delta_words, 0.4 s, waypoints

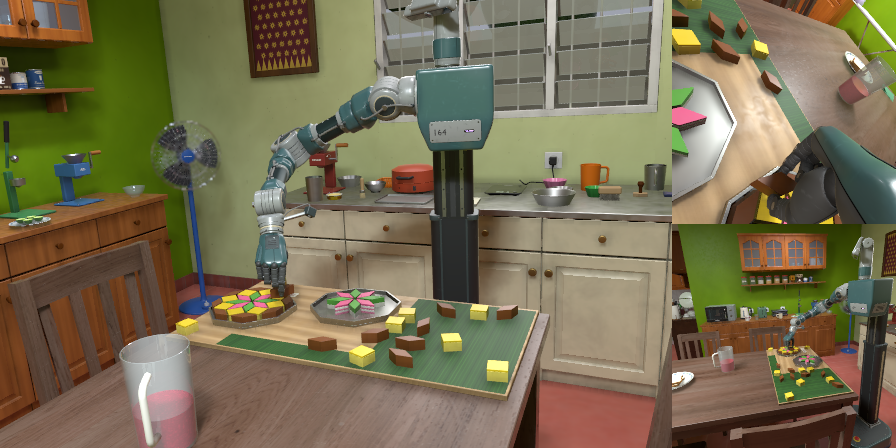R -167 466 1344, -1 99 11, 6 11 -99, 12, tips 15 26 124, 15 62 126, 7 43 72, -10 41 64, -21 39 58. Base. Camera 1302, -1 22 97, 100 6 0

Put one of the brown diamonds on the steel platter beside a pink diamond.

R right 100 down 4 away 66 tipaway 4 ccw 10 close 3t500502500i500498500m500500500r500500500l500500500 B500500500
